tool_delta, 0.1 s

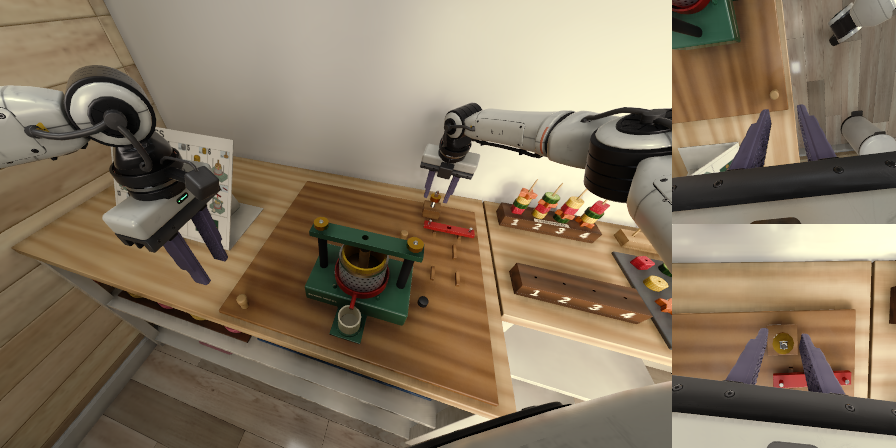R 307 466 591, 12 97 23, 89 0 -46, 46. L -215 346 246, 0 100 -1, -28 0 -96, 39. Base. Head -14 45. Camera 550, 0 71 71, 100 0 0

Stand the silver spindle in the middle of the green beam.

R500500500500500500470 B500500500 E501500
